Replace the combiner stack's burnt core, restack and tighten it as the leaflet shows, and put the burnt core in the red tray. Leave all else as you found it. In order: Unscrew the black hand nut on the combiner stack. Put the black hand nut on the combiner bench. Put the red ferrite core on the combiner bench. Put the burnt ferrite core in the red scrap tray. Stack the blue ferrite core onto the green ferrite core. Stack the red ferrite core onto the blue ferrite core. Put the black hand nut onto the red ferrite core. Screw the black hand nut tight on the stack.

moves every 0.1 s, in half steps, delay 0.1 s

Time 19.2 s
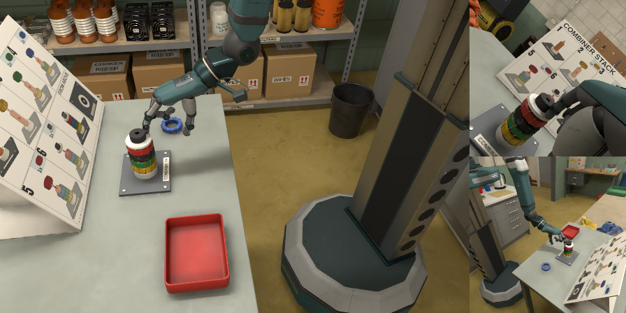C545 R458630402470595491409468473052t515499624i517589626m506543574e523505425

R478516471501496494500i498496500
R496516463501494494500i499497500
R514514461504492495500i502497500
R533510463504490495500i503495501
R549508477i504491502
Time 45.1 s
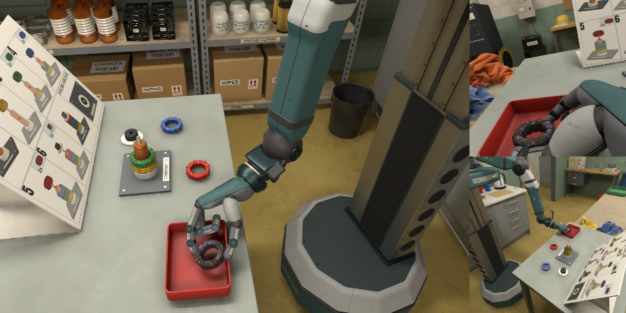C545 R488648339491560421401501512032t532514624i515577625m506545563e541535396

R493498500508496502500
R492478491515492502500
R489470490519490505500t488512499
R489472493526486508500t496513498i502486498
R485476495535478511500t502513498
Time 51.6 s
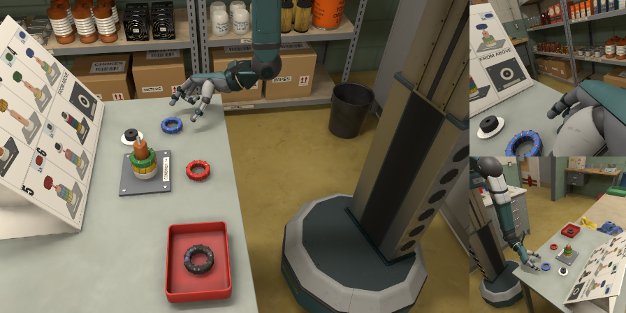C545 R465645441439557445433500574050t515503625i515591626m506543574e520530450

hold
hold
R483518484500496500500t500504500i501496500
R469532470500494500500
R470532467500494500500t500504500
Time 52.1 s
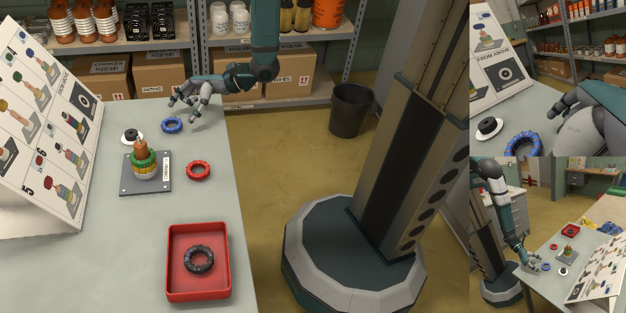C545 R462649438440556443432500573046t515505625i515588626m506543574e521534448

R479522478502496499500t500504500i500496500
R490512487502496499500t500504500i500496500
R493504493i500496500
Rt500503500i500496500
Rt500503500i500496500
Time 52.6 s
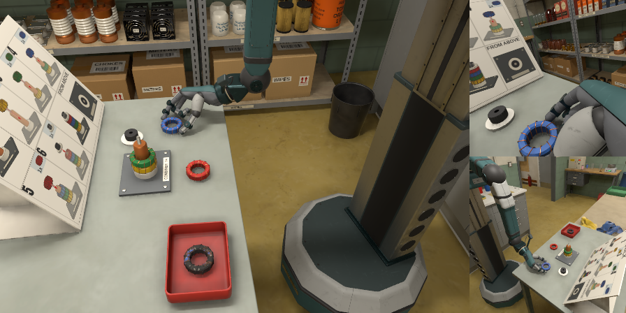C545 R458652434442557442429500571038t515510625i515583626m506543574e522537446

Rt500503500i500495500
Rt500503500i500495500
Rt500503500i499500500
R500502500t500502500i500498500
Rt501507499i501493499m500500498
Rt500512499i501487498m500500497
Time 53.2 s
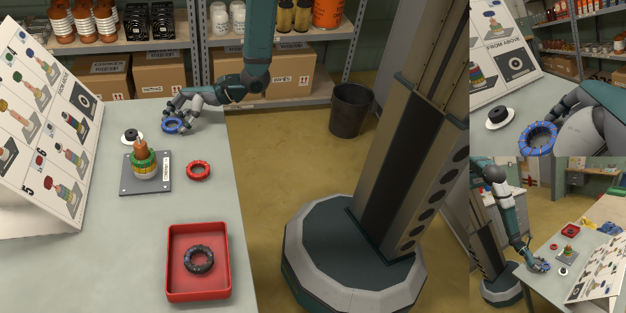C545 R458652434442557442429500571033t515513624i515579625m506543573e522537446

Rt500512499i501487498m500500497
Rt500514498i501486498m500500497
R500496500m500500497
R500480500m500500497
R500456500i501486498m500500497
R500430500
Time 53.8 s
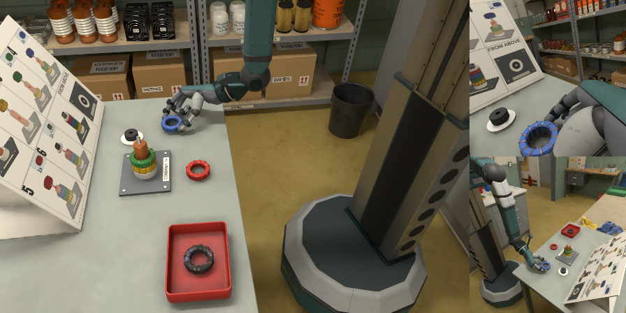C545 R458648434442557442430500571032t514514624i515578625m506543568e521533446

R499410498m500500497
R496402490498498501500
R494406478498496501500m500500497
R490424457500492500500
R486442438500488500500
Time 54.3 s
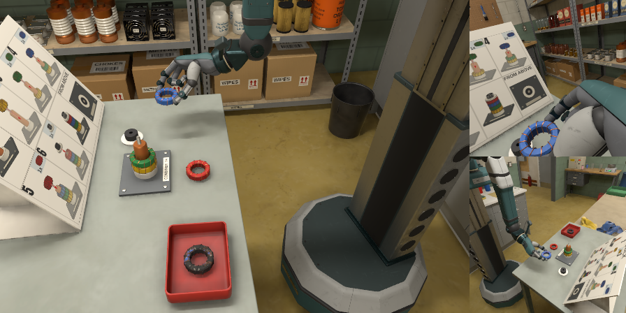C545 R457625430443557441428500569032t514514624i515578625m506543564e519510444

R480466418500486500500m500501499
R474484405500484500500
R473494399498482501500
R476498400498482501500
R479500409500484500500
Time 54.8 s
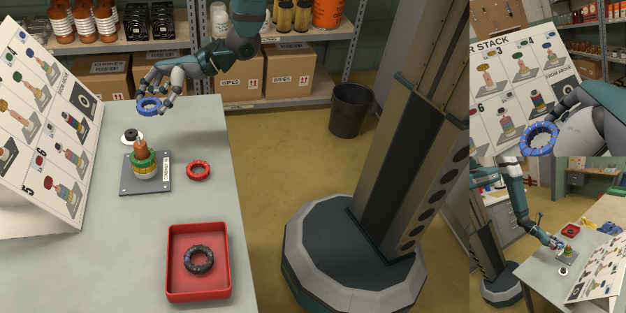C545 R451620406452556433418500558033t514514624i515578625m506544563e521507431

R483504423500488500500
R487512449500492500500
R493518474500496500500
R498512489
hold
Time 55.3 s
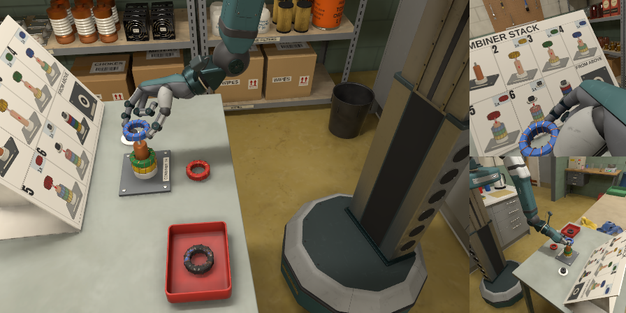C545 R449623394457557430414500552033t514514624i515578625m506544563e522512425

hold
hold
R498518501
R496538500
R498550501
R500550500
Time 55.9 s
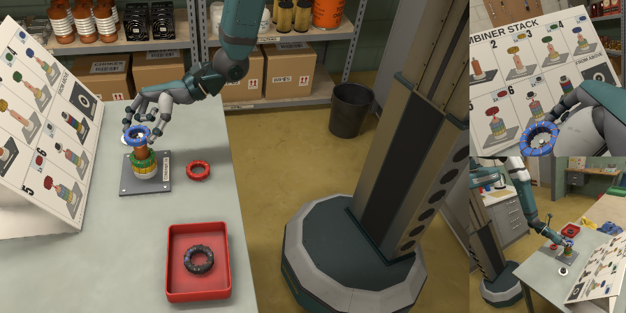C545 R448628394457557429414500552033t514514624i515578625m506544563e523519425

R501544502
R498532501
R498518501
hold
hold
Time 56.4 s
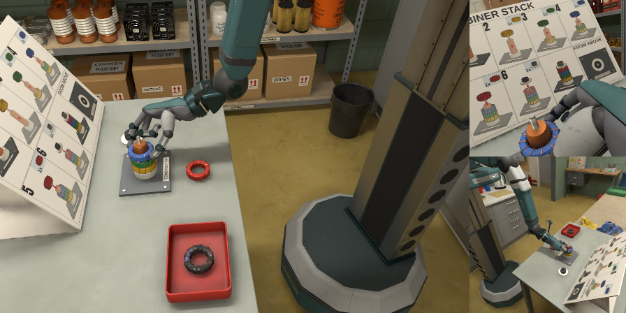C545 R448637394457557429415500552033t514513624i515578625m506544563e523526426

R500500500
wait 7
Rt501510499i501490499
Rt500503500i500497500
R498502501t500499500i500501500
Rt500497500i500503500
Rt500495500i500506500m500500501
Rt500486500i500515500m500499505
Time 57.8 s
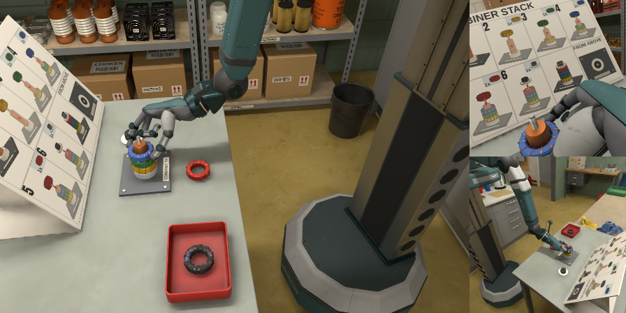C545 R448637394457557430415500552038t514510624i515582625m506544563e523527426

R500500500t500489500i500512500m500498507
Rt501493500m500499507
Rt501499500m500500506
Rm500501504
R502498503
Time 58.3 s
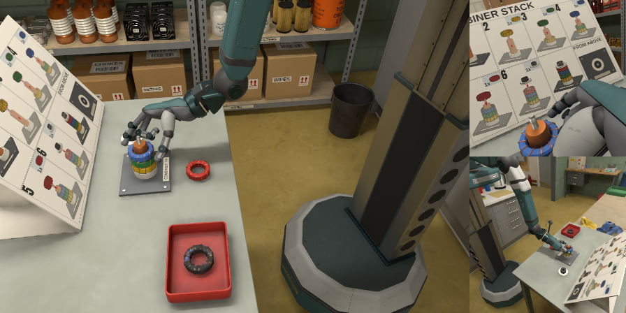C545 R448637394457557430415500552053t515500624i515593625m506543573e523527426

R508486514500502500500
R519474526500504500500m500500501
R529466536500506500500
R539468540500506500500
R545486531
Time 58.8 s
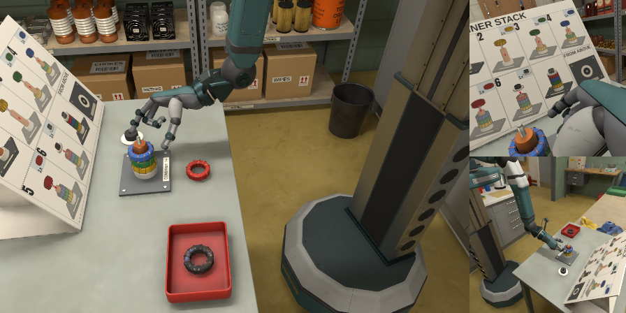C545 R454631402455557431416500555053t515500624i515593625m506543574e522518428

R554508519
R567530506500498500500
R577544499500496500500
R581550497502494499500
R578550497502494499500
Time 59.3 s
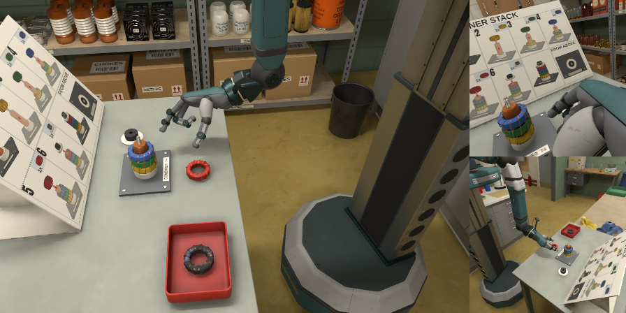C545 R472638404456557431415500553053t515500624i515593625m506543574e522523427

R566542497
R547530497500496500500
R524516497
hold
R502500499
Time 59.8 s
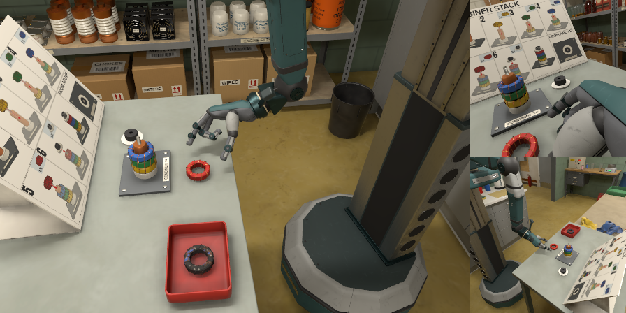C545 R482645404458558430414500551053t515500624i515593625m506543574e524530426

hold
R498504497t500505500i501495500
R488518477500496500500
R480532460500494500500t500505500i500495500
R480530463500494500500t500505500i500495500
R486522473500496500500t500505500i500495500
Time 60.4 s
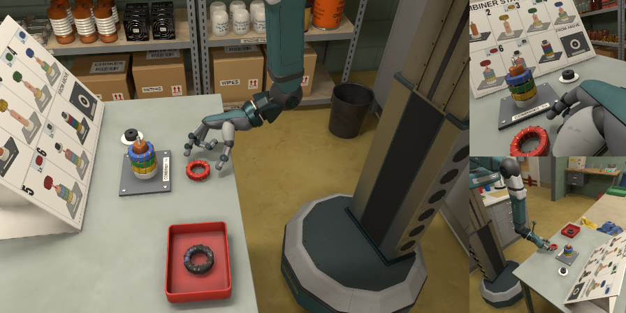C545 R479650397461557428412500548045t515506624i515587625m506543574e526535423

R492512486t500505500i500495500
R496506493500498500500t500504500i500495500
Rt500504500i500495500
Rt500504500i500495500
Ri500495500
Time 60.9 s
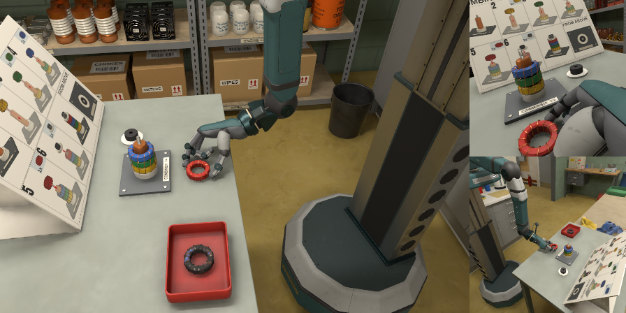C545 R478652395462557428412500547035t515512624i515580625m506543574e527536422

Rt500499500i500501500
Rt500504500i500496500m500500499
Rt501510499i501491499m500500497
Rt501514499i501486499
Ri501487498m500500497
Rt500514498i501486498m500500497
Ri501486498m500500497
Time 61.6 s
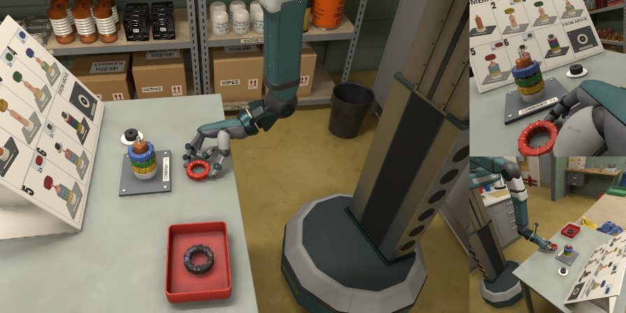C545 R478652395462557428412500547033t515513624i515578625m506544570e527536422

R500494500m500500497
R500476500m500500497
R500454500
R500428500t502514499m500500497
R497410499
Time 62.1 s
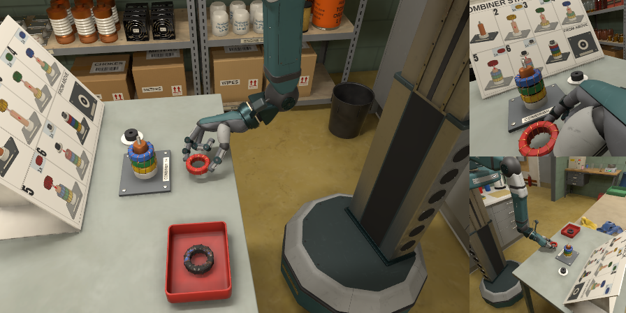C545 R478643395462558428412500547033t514513624i515578625m506544566e525527421

R490402499500500500500
R479406496m500501498
R462424495500502500500
R444446497498504501500
R422470496498504501500
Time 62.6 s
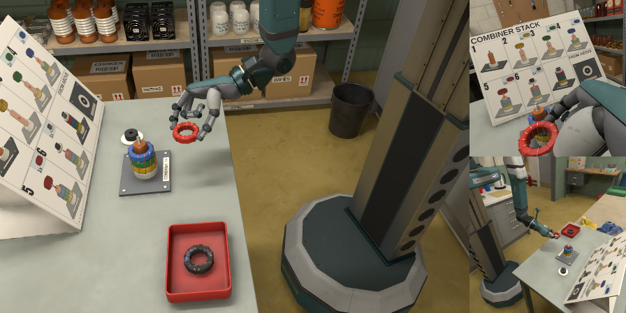C545 R470622395460557428412500548033t515513624i515578625m506545563e524506422

R409486497498506501500
R412498498
R425504500500504500500
R450512503
R474518504500502500500
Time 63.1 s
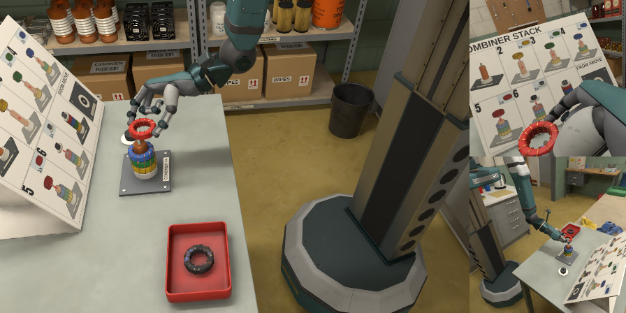C545 R450621394458557429414500551033t515513624i515578625m506545563e523510425

R490514504
hold
hold
hold
R498512504
R498524504
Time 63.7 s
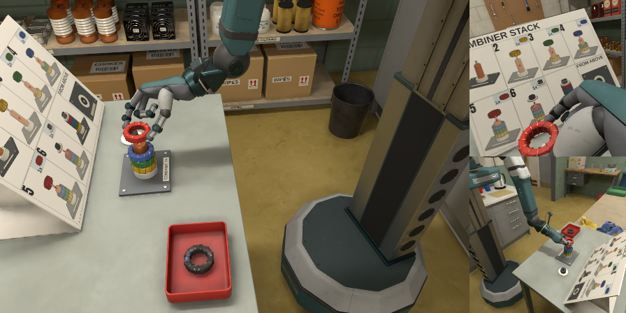C545 R449623394457557430414500552033t515513624i515578625m506545563e522513425

R499534503
R498536501
R499530503
R501520502
R501510502
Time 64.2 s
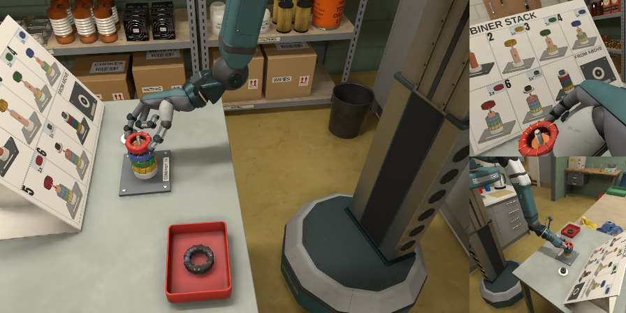C545 R448632394457557430415500552033t515513625i515578625m506545563e523521426

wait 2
Rt501507499i501493499
Rt499500500i499500500
Rt500498500i500502500
Rt500496500i500504500
Rt500494500i500507500m500499503
Rm500500506
Rt500498500m500498507
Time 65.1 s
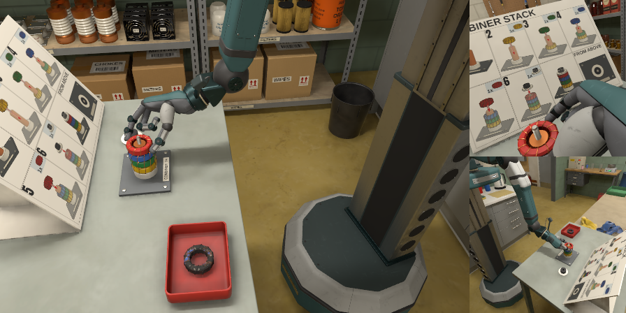C545 R448633394457557430415500552041t515508625i515584625m506544565e523522426

Rt500501500m500500506
R504494507500502500500m500500505
R513480520
R519470535500506500500m500500502
R522464547498508501500m500500501
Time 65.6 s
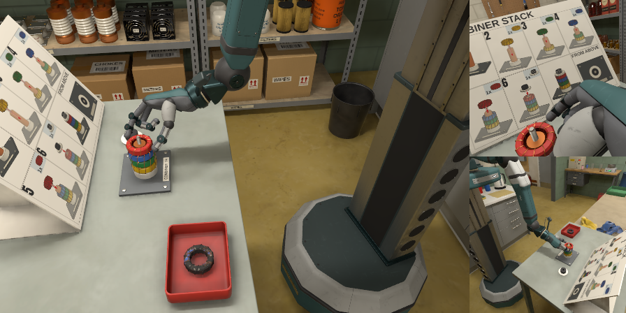C545 R450630397456557430415500553042t515508625i515586625m506544573e522517427

R515476554500510500500m500500501
R500500557500510500500
R484526562500512500500
R472546569498514501500
R465556573498514501500
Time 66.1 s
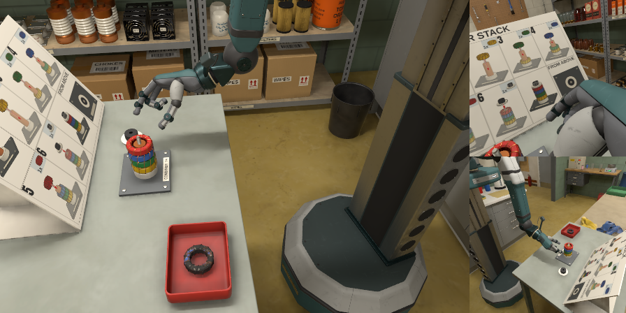C545 R450630413450556435421500561042t515508625i515586625m506544574e520519436

R463560577500514500500
R466554570500514500500
R475542558500510500500
R483528541500508500500
hold
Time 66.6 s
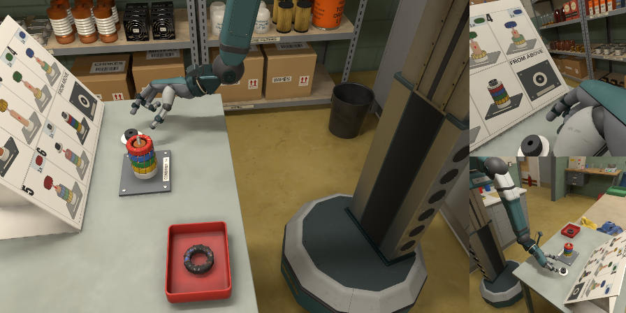C545 R441643429443556440428500569042t515508625i515586625m506544574e521533444

R498502508
hold
hold
hold
R485516483500496500500t500504500i501495500
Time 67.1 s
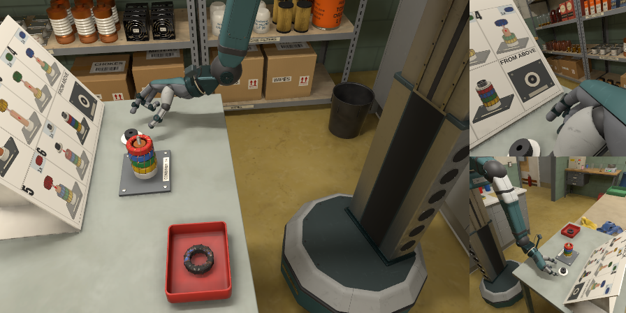C545 R441644431442556441429500570042t515508625i515586625m506544574e521534445

R470530467500494500500
R472532466500494500500i500495500
R478522476t500503500i500495500
R487514487500498500500t500503500i500495500
R494508494t500503500i500495500
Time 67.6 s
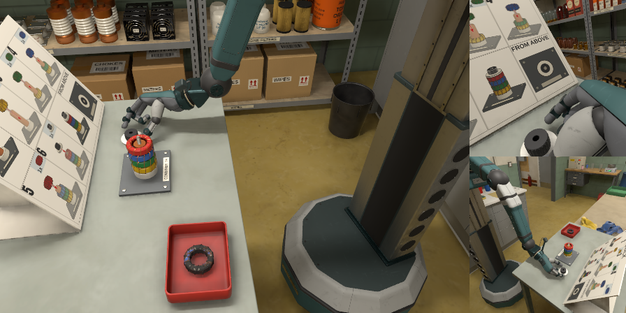C545 R435650424444556439426500567033t515513625i515578625m506544574e525544442

Rt500504500i500495500
Rt500504500i500495500
Rt500504500i500495500
Rt500504500i500495500
Rt500504500i500495500
